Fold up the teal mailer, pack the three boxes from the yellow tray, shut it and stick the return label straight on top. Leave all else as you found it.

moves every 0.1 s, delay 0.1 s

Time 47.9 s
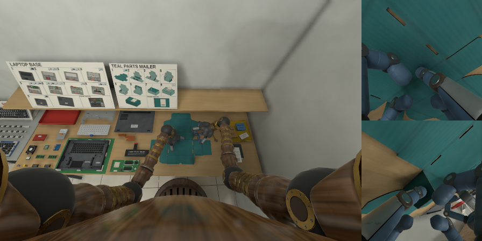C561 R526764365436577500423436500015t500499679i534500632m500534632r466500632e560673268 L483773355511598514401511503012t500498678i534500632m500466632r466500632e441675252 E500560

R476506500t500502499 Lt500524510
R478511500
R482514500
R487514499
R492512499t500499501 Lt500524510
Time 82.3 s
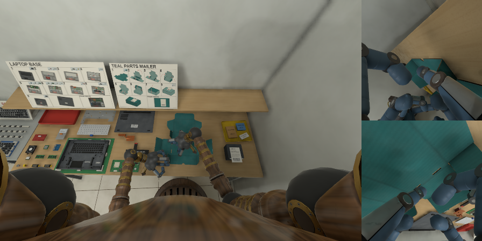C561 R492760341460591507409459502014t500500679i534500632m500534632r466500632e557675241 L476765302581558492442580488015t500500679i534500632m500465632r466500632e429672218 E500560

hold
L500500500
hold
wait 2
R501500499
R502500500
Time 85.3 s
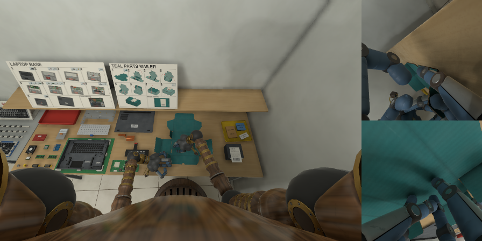C561 R495771341459591505409459500000t500527661i531511689m499535690r468505690e557676245 L477770304581558494442580487015t500500679i534500632m500465632r466500632e430673222 E500560

Rr500497500 L500498510
Ri502492501m500498500 L500495509499499500500
Rr499496500 L500492508497499500500
R498510498i502491501r499495500 L499488509496500500500
Ri502490501 L499485512496500499500
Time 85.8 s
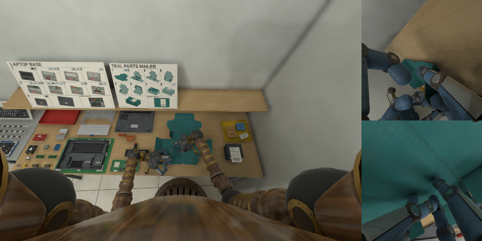C561 R495771341459591505409458500000t500526661i531512689m499536690r468506689e557676245 L477767308581558493442580484015t500500679i534500632m500465632r466500632e431674225 E500560

Ri502489501m500496499r500494501 L500483515495499499500
Ri503488501r501494500 L500483519494499499500t500499499
Ri503487501r499494501 L500485523493499499500
Rt500501499i503486501m500498499r498494500 L500487527494499499500t500498499
Ri503485501r499494500 L500491529494500499500
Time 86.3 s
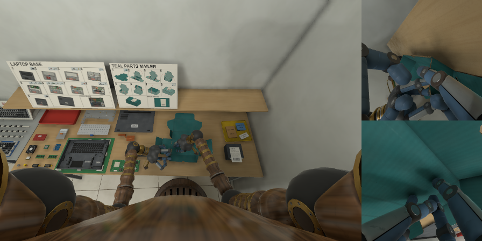C561 R495771342458591506409458500000t500526662i531511689m499535690r469505690e557676245 L477758319582555487444578473014t500499678i534500632m500465632r466500632e433675235 E500560

Ri504484501r498494500 L500495530494501499500
Ri504484501r499494500 L500499529495500500500t500502501
Rt500501499i503483501m500498500 L500502526495500501500
Ri502482501r499494501 L501504522496501500500t500505502
Ri501481501 L501506518497500500500t500506503
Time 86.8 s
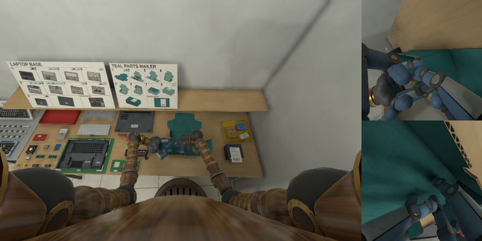C561 R495771341458591505409458501000t500527661i532510689m499535690r469504689e557676244 L477757331583553482444576466011t500496677i534500632m500465632r466500632e436675254 E500560

Ri501480501r498494501 L500506511498500501500
Ri503479501r496494501 L499505506499500501500
Ri503478500r499494500 L500504502
Ri504477500 L501498496t500509505
Ri504477500r498494500 L501487489502500501500t500511506
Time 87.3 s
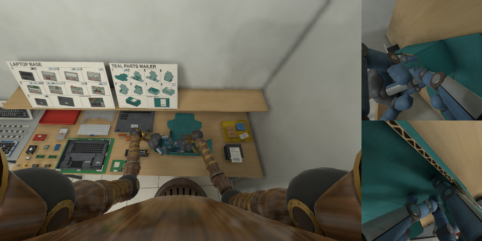C561 R495771341458590505409458501000t500526661i532509689m499535690r470503689e557676245 L477758335583552481444575464010t500495676i534500632m500465632r466500632e437675258 E500560

Ri503476500r495495501 L502480492505503501500t500511506
L505479509511507503500t500508504
Ri503475500 L507483527516509505500t500505503
L506489538519507505500t500497499
Ri504475500 L502494542521504504500t500494497
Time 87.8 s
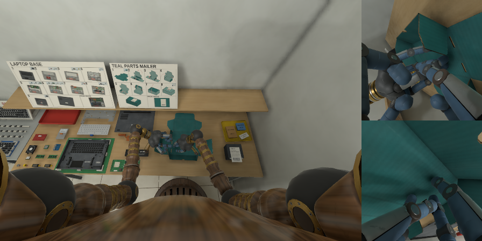C561 R495771342458591505409458501000t500526661i531508689m499535690r469502690e557676245 L478750342578561484437576485022t500507682i534500632m500465632r466500632e438675256 E500560

Ri504474500r496496500 L500496545523502503500t500494497
Rr495497501 L500499549523501502500t500497498
Ri504473500 L503503553521501501500
Rr497497501 L505507552518502501500
Ri505472500r496498501 L506512544514502502500
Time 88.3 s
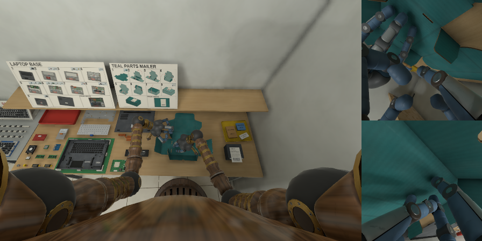C561 R495771341458591505409458501000t500526661i531508689m499535690r468502689e557676244 L479750370575566506435573519015t500500679i534500632m500465632r466500632e440673270 E500560

L504517531510502503500
Ri505471500 L502523515507502505500
Rr495498501 L501527505503502505500
Ri505470499 L500528500501502505500
Ri506470499r495499501 L500522500500502504500
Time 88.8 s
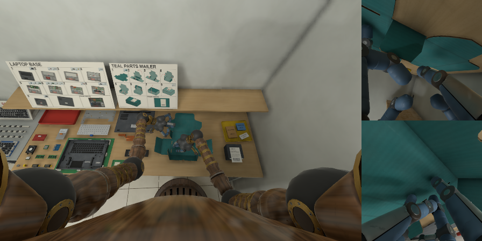C561 R495771341458590505409458502000t500526661i530507690m499535690r469502689e557676244 L480764381571569510432566533015t500500679i534500632m500465632r466500632e441669282 E500560

Ri510469500 L500511499
Ri506469499r495500501 L500502500
Ri506469499
Ri508468499
Ri507468499 L501503499501500501500
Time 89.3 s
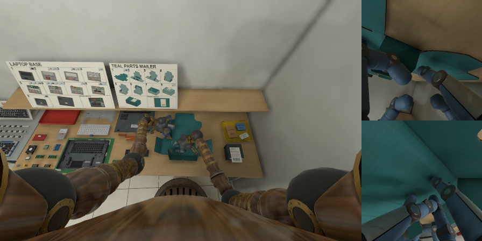C561 R495771341458590505410457502000t500526661i531507689m499535690r468502689e557676244 L480767381570571509431564533015t500500679i534500632m500465632r466500632e441668284 E500560

Rr495501501 L501510498503500500500
Ri507467499 L501512497503501499500
L500506496
Ri508467499 L500501495
Rr497500501 L500500491
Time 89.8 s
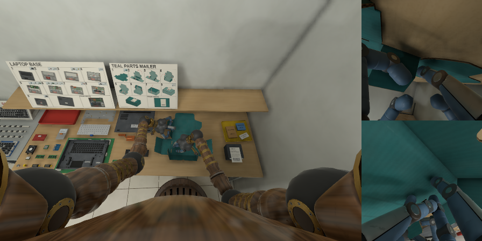C561 R495771341458590504410457502000t500526661i531507689m499535690r467503690e557676244 L480770380571570511432564536015t500500679i534500632m500465632r466500632e441668283 E500560

Ri508466499 L500498490501500500500
L500495491502500499500
Ri507466499r497500501 L500493489502500498500t500498500
Ri508465499 L500491487503500497500t500497499
L500489484505501496500
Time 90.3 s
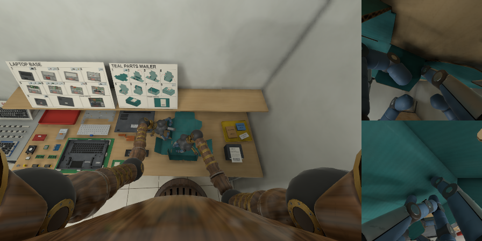C561 R495771341457590504410457502000t500526661i531507689m499535690r467504690e557675244 L480767376572568513433563538018t500503681i534500632m500465632r466500632e440671274 E500560

Rr496499501 L499487481506501496500t500498499
Ri508464499r496499501 L499487478506501495500t500498499
Rr495499501 L501488474506501494500t500497498
Ri509464499r495499501 L501491472509501496500t500498498
Ri507464498r499499500 L502495470513500500500t500498498
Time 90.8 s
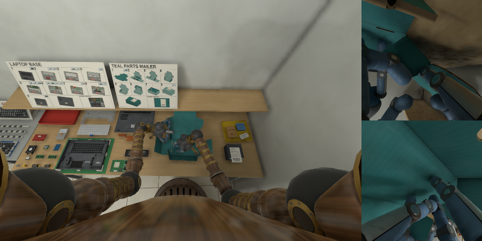C561 R495771341457590504410457502000t500526661i530507690m499535690r464504691e557675244 L480759368577561521438562547015t500500679i534500632m500465632r466500632e438675256 E500560

Ri505463497r501499500 L502498470515499502500t500499499
Ri505463497r500499500 L503501470516498502500t500499500
Ri510463498r499498500 L502505472515497502500t500499500
Ri511463498r501498499 L502509476513497501500t500501501e489496465
Ri512463499r503498499 L502511482511498500500t500503502
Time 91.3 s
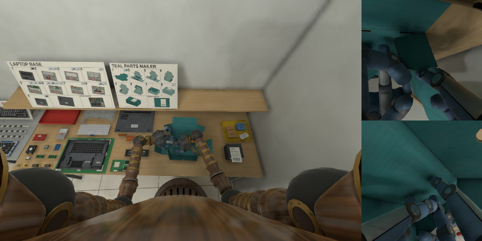C561 R495771341457590504410457502000t500526662i530507689m500534690r465504691e557676245 L481758354573554541433542561009t500495676i534500632m499467630r466500632e432675232 E500560

Rt500502499m499498500r500499499 L502511487507499501500t500505503m501499502
Ri511463499m499498500r495500500 L503509492503499501500t500506503
Rt500501499i512463499r494501501 Lm501498503
Rt500503497m500495499 L502506498t500507504r500500499
Rm500496499 Lt500509505
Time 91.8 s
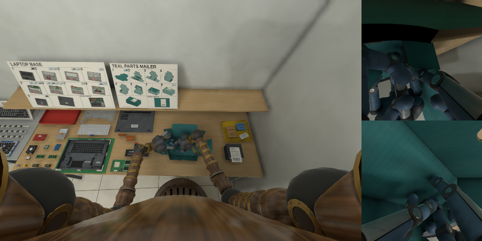C561 R495771342457590504410457502000t500526662i531507689m499535691r472503689e557676246 L481760351572552546433538564009t500495676i534500632m500466632r466500632e431674228 E500560

Rt500502498i512463499 Lt500510505m500499502
R501504497m500496498 Lt500511505
R499488497503500497500t500501499m500495498 Lt500512506
R501475497503500497500t500500499m501495498 Lt500511506m500499501
R504470496i505488498m502495498 Lt500513507
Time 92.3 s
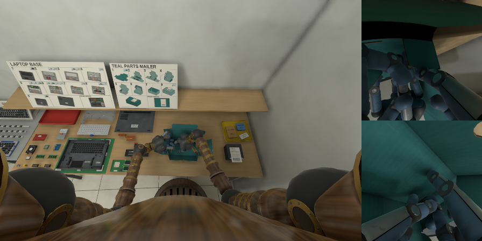C561 R495765341458591505409458503000t500526662i541472688m498532689r472503689e557675242 L481760350573552546433538564012t500496676i534500632m501464633r466500631e431674227 E500560

R512470496502499499500i493520501m502495498 Lt500514507m499501500r500500501
R520473497t500502498i491528502m503495498 Lt500513507
R527477497501500501500i492525501m502499499 Lt500513507
R531482498501500502500i495512500m500502500 Lm500501499
R536487498500499504500i497509499m500501500 Lt500515508
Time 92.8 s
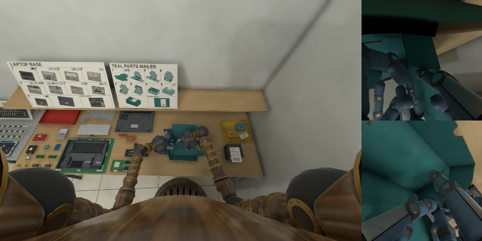C561 R507751340458590507410457502000t500526661i533499690m499532688r472503689e559675235 L481760351572552546432537564012t500497677i534500632m500465633r466500632e431674227 E500560

R540491498500499506500t500501499i499507500m500501501 Lt500516508
R545494496500500509500 Lt500516508r499500500
R552496495500500514500t500501499 Lt500515507
R556497496501500517500m500497499 Lt500513506
R556498496501501518500m500496499
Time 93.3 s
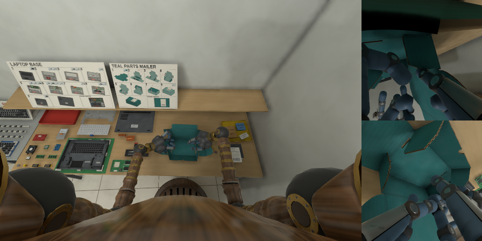C561 R532747338439579508421439501000t500527661i532505690m499534689r472503689e560675232 L481760351572552546432537564013t500499678i534500632m500466632r465500632e431674227 E500560

R552498495501501517500m500496499 Lt500512505r500500499
R545500496500500514500t500502499m500498500
R532501497500500510500m500497500 Lt500515506
R514500499500500505500m500499500 Lt500517508
Rt500499501 Lr501500500
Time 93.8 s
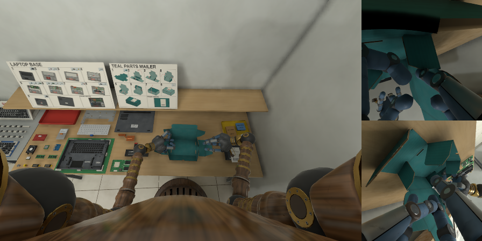C561 R552746337423562510437422500000t500527661i532505690m499534689r472503689e561675240 L480760351572552546432537563011t500496676i534500632m500466632r465500632e430674226 E500560

Rt500500499m500499500
R499500500 Lt500518508
Rt500501499 Lt500518508
Rt500502498 Lt500519508
R499501501t500503498m500498500 Lr500500501
hold
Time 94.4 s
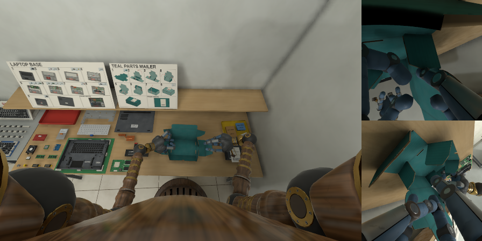C561 R552746337423563510437422500000t500527661i532505690m499535690r472503689e561675241 L480759351572552546432537563013t500498677i534500632m500466632r466500632e430674227 E500560

Lt500520509
Rt500501499m500496499
Lt500520510
Rt500496502i505495501r494497501
Rt500496501
Rt500496501i505495501 Lt500520508
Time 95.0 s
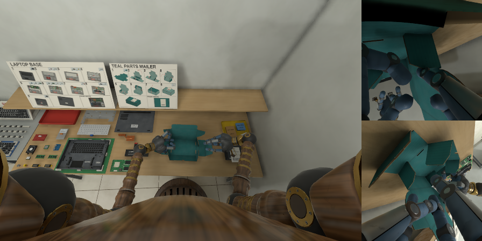C561 R552746337423563510437422500000t500524662i535502691m499534690r473501689e561675241 L480759351572552546432537563014t500500679i534500632m500466632r466500632e430674227 E500560

Rt500496501i505498500m500498500r494499501
Rt500498498i505499500r494499501
Rt500501496i505500500 Lt500519509r500500499
Rt500504492i505500500r494500501 Lt500521510
Rt500506490i505500500r494500501
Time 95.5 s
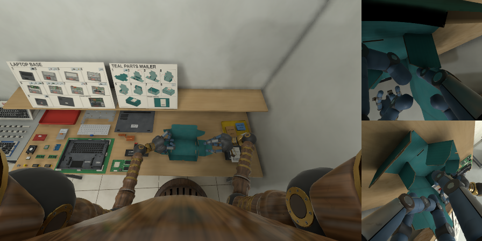C561 R552746337423563510437422500000t500523658i542500691m499533690r474500689e561675241 L480759351572552546432537563014t500500679i534500632m500466632r466500632e430674227 E500560

Rt500506489i505500500r494500501
Rt500506488i506500500r494500501 Lt500520508r500500501
Rt500506487i507500500r494500501
Rt500506486i508500500r494500501
Rt500506486i509500500r494500501 Lt500520508
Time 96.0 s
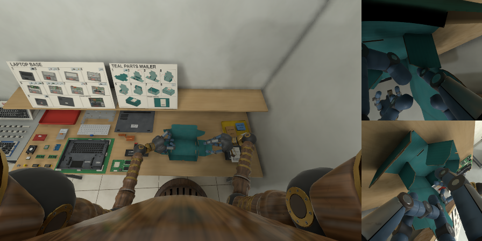C561 R552746337423563510437422500000t500529644i550500691m499535690r476500688e561675241 L480759351572552546432537564015t500500679i534500632m500466632r466500632e430674227 E500560

Rt500496500i505500499r494500501 Lr499500500
Rt500505485i505500499r494500501
Rt500505486i509500500r494500502
Ri513500500r494500502 Lr500500499
Rt500504490i514500500 Lt500521509
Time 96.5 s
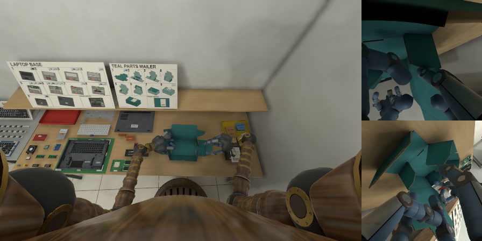C561 R552746337423563510437422500000t500531634i562500690m499536691r473500689e561675241 L480759351572552546432537563014t500499678i534500632m500466632r465500632e430674227 E500560

Rt500503487i513500499r495500501
Ri512500499r495500501
Rt500503490i512500499
Ri512500498r494500501
Ri510500498 Lt500522509
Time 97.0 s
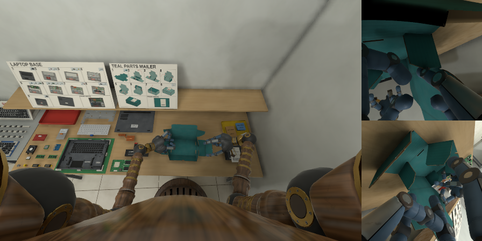C561 R552746337423563510437422500000t500532627i581500689m499536691r470500690e561675241 L480759351572552546432537563014t500500678i534500632m500466632r465500632e430674227 E500560

Rt500502497i509500498r494500501
Rt500502496i510500498r494500501
Rt500502494i510500497r494500501 Lt500521509
Ri505500498 Lt500520509
Ri505500498
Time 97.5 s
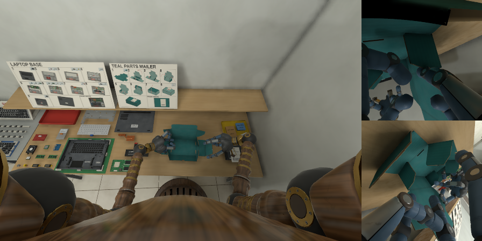C561 R552746337423563510437422500000t500532627i594500685m499537691r470500690e561675241 L480759351572552546432537563015t500500678i534500632m500466632r465500632e430674227 E500560

Ri509500497
Ri511500496
Rt500502497i511500496 Lr500500501
Ri510500496
Rt500502494i510500496 Lt500519508
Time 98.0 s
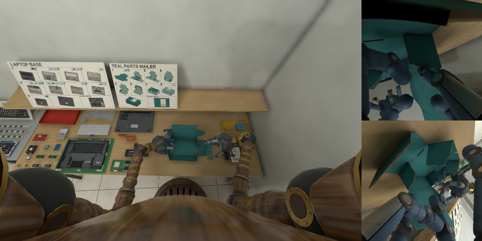C561 R552746337423563510437422500000t500532628i608500680m499537691r470500690e561675241 L480759351572552546432537564015t500500679i534500632m500466632r465500632e430674227 E500560

Ri510500496 Lr501500500
Ri509500495
Rt500502495i508500496 Lt500518508
Ri508500496
Rt500502497i509500495
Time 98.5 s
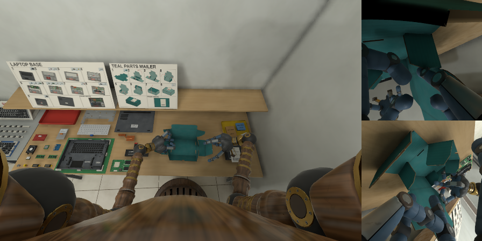C561 R552746337423563510437422500000t500532626i621500674m499536691r470500690e561675241 L480759351572552546432537564015t500500679i534500632m500466632r466500632e430674227 E500560

Ri508500495
Rt500502495i506500496
R496502500i507500495
R492506500499500501500i507500495
R488509500499500502500i507500495
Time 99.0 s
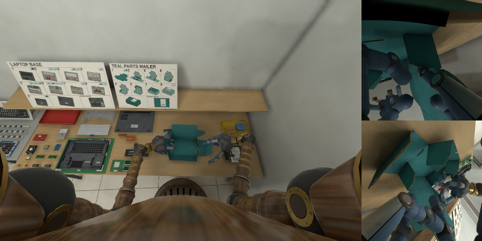C561 R549748337422562509438421501000t500532626i632500667m499536691r470500690e561675241 L481759351572552546432537564015t500500679i534500632m500466632r466500632e430674227 E500560

R485511501500500502500i508500494 Lt500517507
R483513501500500503500t500502498i507500494
R482514501500500503500t500502497 Lr500500499
R482515502501500503500t500502495
R483516501501500503500 Lr499500499
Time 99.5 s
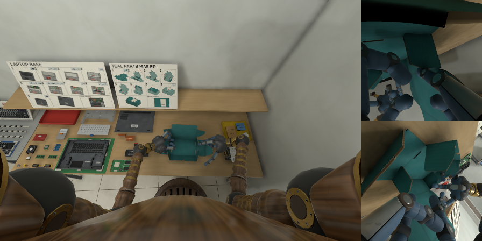C561 R540756338418557509443418500000t500533626i639500661m499537691r470500690e561675243 L481759351572552546432537564014t500499678i534500632m500466632r466500631e430674227 E500560

R483517502502500504500 Lr499500500
R482518502503499504500
R482518502503499504500
R480520503503499503500t500502498r494495501 Lt500518508
R481517503503499502500t500503498r494495501 Lt500518508
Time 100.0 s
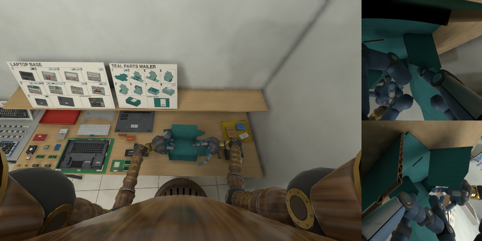C561 R531765339414550510449414495000t500532626i639500661m499537691r471500690e561675248 L480759351572552546432537564014t500500679i534500632m500466632r465500631e430674227 E500560

R483514501503499500500t500502494 Lr500500501
R486510497502500499500t500502495r494498501
R491506492t500501495r494503501 Lt500519508
R496502493r494506501
Rr494504501 Lt500520508r500501500
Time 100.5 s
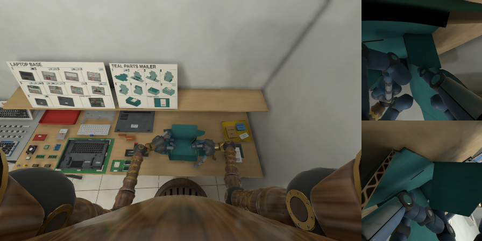C561 R524769337414550511449414492000t500533625i639500661m499537691r472499689e561675248 L481759351572552546432537564016t500501680i534500632m500466632r465500632e430674227 E500560

Rt500502498r494501501 Lt500518507
hold
Rt500502496i494500505r494499501
Ri491500507 Lr501499500
Ri488500507r494500501
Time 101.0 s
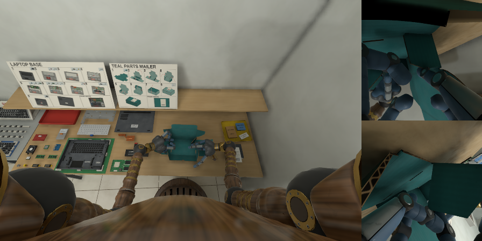C561 R524769337414550511449414492000t500533626i633500666m499537691r472500689e561675247 L481759351572552546432537564015t500500679i534500632m500466632r466500632e430674227 E500560

Ri488500507
Ri488500507r494500501
Rt500502498i488500506
Ri488500506r494500501
Rt500502496i487500505r494500501
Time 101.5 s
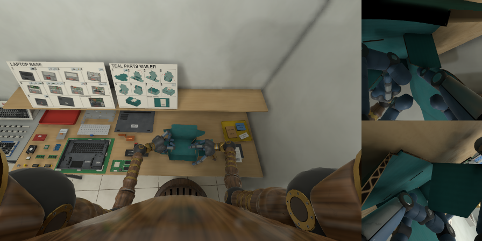C561 R524769337414550511449414492000t500533626i615500675m499538691r473500689e561675247 L481759351572552546432537564015t500500679i534500632m500466632r466499632e430674227 E500560

Ri487500505
Ri487501504r494500501
Rt500501496i487501504r494500501
Rt500501497i487502504r494500501
Rt500501498i487501503r494500501
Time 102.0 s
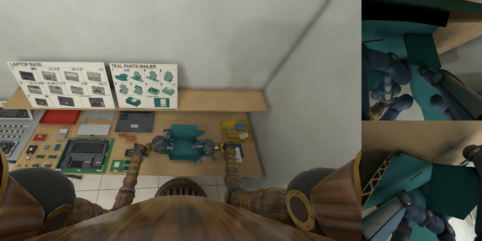C561 R525769337414550511449414492000t500533625i601500680m499537691r474500689e561675247 L480759351572552546432537564015t500500679i534500632m500466632r466499632e430674227 E500560

Rt500503500i487501503r494500501 Li500499500
Rt500504494i487501503r494500501 Lt500518507
R499500500499501500500t500505490i487501502r494500501 Lr499501500
R499497500496501500500t500505487i487501502r494500501
R499494501493500500500i487501502r494500501 Lt500517508
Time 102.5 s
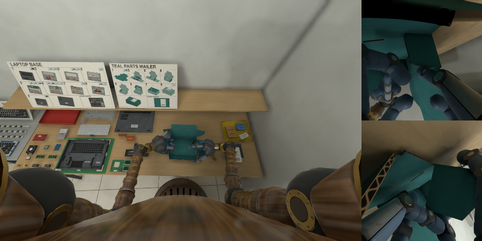C561 R525769337414550510449414495000t500535624i589500682m499539691r477500688e561675248 L480759351571552546432537563014t500500677i534500632m500466632r466500632e430674227 E500560

R499492501491500501500t500504493i487501501r494500502 Lt500518509
R499492501491500501500t500501499i487501501r494500502 Lt500518509
R500493501492500501500t500500499i487502501 Lt500516507
R500496501t500499495i487502500r495500501 Lt500516506
Rt500499494i488503500r495500501 Lt500515506
